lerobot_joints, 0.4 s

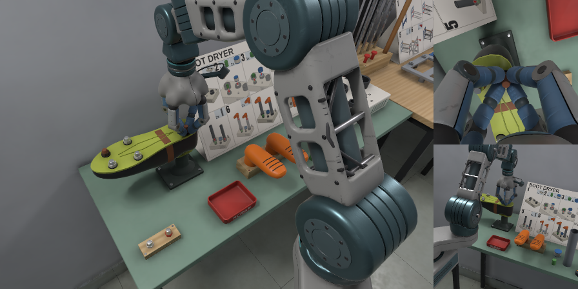R joints 46 -47 29 88 0 63 -119, 606 -120 187, 0 0 -100, -48 88 0, 12, tips 0 -15 157, 15 0 157, 0 16 158, -15 0 158. Torso joints 584. Base. Camera 123 151 677, 56 -43 -71, -59 -81 2
{"j1.pos": 46.5, "j2.pos": -46.7, "j3.pos": 29.3, "j4.pos": 87.7, "j5.pos": 0.4, "j6.pos": 63.0, "j7.pos": -118.8, "grip.pos": 7, "thumb_x.pos": 0.0, "thumb_y.pos": -14.9, "thumb_z.pos": 157.3, "index_x.pos": 14.9, "index_y.pos": 0.0, "index_z.pos": 157.1, "middle_x.pos": 0.0, "middle_y.pos": 15.6, "middle_z.pos": 157.9, "ring_x.pos": -14.7, "ring_y.pos": 0.0, "ring_z.pos": 157.7, "t1.pos": 583.6, "forward.pos": 0.0, "left.pos": 0.0, "turn_left.pos": 0.0}

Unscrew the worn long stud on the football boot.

{"j1.pos": 44.1, "j2.pos": -43.7, "j3.pos": 28.2, "j4.pos": 89.0, "j5.pos": 0.5, "j6.pos": 62.8, "j7.pos": -96.4, "grip.pos": 12, "thumb_x.pos": 0.0, "thumb_y.pos": -19.0, "thumb_z.pos": 157.3, "index_x.pos": 19.1, "index_y.pos": 0.0, "index_z.pos": 157.2, "middle_x.pos": 0.0, "middle_y.pos": 19.5, "middle_z.pos": 157.9, "ring_x.pos": -18.7, "ring_y.pos": 0.0, "ring_z.pos": 157.7, "t1.pos": 583.7, "forward.pos": -0.1, "left.pos": 0.0, "turn_left.pos": 0.0}
